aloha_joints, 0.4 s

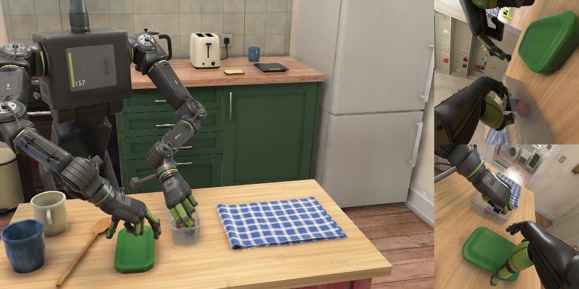R joints 70 21 -81 41 110 -56 -51, 620 -123 63, -12 6 -99, 50 87 -1, 96, tips 15 -12 123, 24 106 124, 6 106 125, -10 40 66, -21 39 59. L joints 48 13 -70 73 -5 -54 33, 630 43 35, 45 34 -83, -81 54 -22, 33, tips 14 -22 124, 24 -71 125, 6 -70 125, -10 -43 56, -22 -42 51. Torso joints 426. Camera 1485 -486 674, -75 55 -37, 59 81 0
[0.841, 0.229, -1.222, 1.274, -0.084, -0.948, 0.582, 0.35, 0.014, -0.022, 0.124, 0.024, -0.071, 0.125, 0.006, -0.070, 0.125, -0.010, -0.043, 0.056, -0.022, -0.042, 0.051, 1.226, 0.362, -1.406, 0.718, 1.915, -0.982, -0.890, 1.00, 0.015, -0.012, 0.123, 0.024, 0.106, 0.124, 0.006, 0.106, 0.125, -0.010, 0.040, 0.066, -0.021, 0.039, 0.059, 0.426]

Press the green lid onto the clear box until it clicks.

[0.850, 0.238, -1.215, 1.316, -0.066, -0.985, 0.565, 0.39, 0.015, -0.021, 0.124, 0.024, -0.072, 0.125, 0.006, -0.072, 0.125, -0.010, -0.041, 0.062, -0.021, -0.039, 0.057, 1.226, 0.363, -1.406, 0.719, 1.915, -0.981, -0.890, 1.00, 0.014, -0.012, 0.123, 0.024, 0.106, 0.124, 0.006, 0.106, 0.125, -0.010, 0.040, 0.066, -0.021, 0.039, 0.059, 0.426]
